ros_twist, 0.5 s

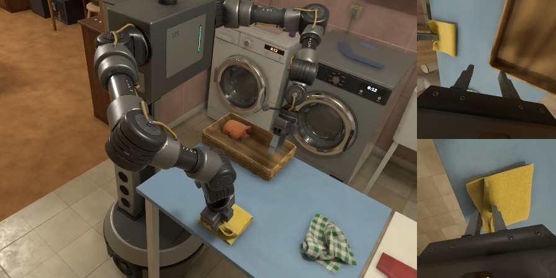R 487 -277 34, 1 21 -98, 6 98 21, 24. L 509 48 132, 2 -44 -90, 9 90 -44, 56. Base. Camera 769 -894 903, -39 68 -62, 83 55 9

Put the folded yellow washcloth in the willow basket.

right_twist: {linear: {x: 0.019, y: -0.041, z: 0.109}, angular: {x: -0.29, y: 0.07, z: -0.59}}
right_gripper: {position: 0.028}
left_twist: {linear: {x: -0.011, y: -0.165, z: -0.010}, angular: {x: 0.00, y: 0.00, z: 0.00}}
left_gripper: {position: 0.056}
cmd_vel: {linear: {x: 0.000, y: 0.000}, angular: {z: 0.000}}
